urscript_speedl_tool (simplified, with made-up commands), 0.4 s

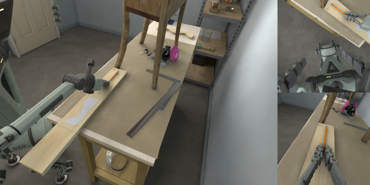R -122 520 649, 30 59 75, 93 0 -37, 7. L -342 284 780, 0 100 0, 39 0 -92, 116. Camera 558, 5 66 75, 100 -8 0

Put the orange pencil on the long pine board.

right: speedl(in_tool([0.000, 0.000, 0.000, 0.00, -0.01, 0.00]), a=5)
right: rq_move(200)
left: speedl(in_tool([0.000, 0.000, 0.000, 0.00, 0.00, 0.00]), a=5)
left: rq_move(0)
